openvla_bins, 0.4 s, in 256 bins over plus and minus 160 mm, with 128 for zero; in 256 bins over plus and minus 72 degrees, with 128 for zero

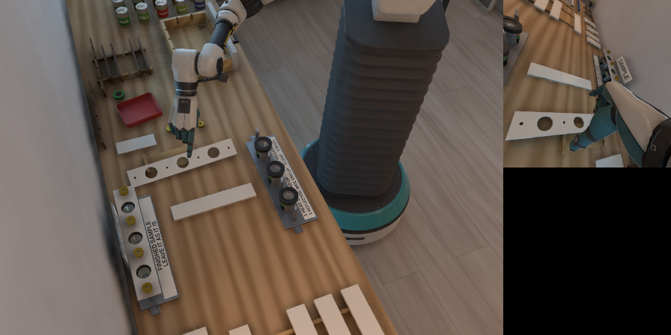R -173 -83 1361, 0 61 79, -9 79 -61, 71, tips 15 -12 123, 15 105 124, 6 43 75, -10 40 66, -21 39 60. Base. Camera 1158, 0 -60 -80

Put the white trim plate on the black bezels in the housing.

128 129 128 128 128 128 189 128 128 128 128 128 128 128 128 128 128 128 128 128 128 128 105 97 135
